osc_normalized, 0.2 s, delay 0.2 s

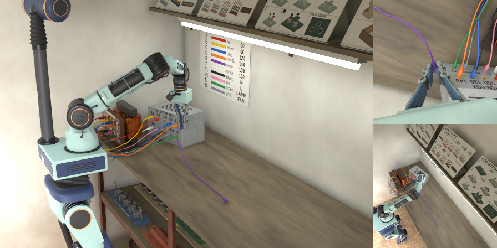R 592 199 155, 8 4 -100, -60 80 -1, 12. Base. Camera -510 -1988 966, 43 84 -31, 89 -46 -1

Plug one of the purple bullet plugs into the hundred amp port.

[-0.085, 0.335, 0.016, 0.005, 0.004, -0.170, 1.00, 0.000, 0.000, 0.000]
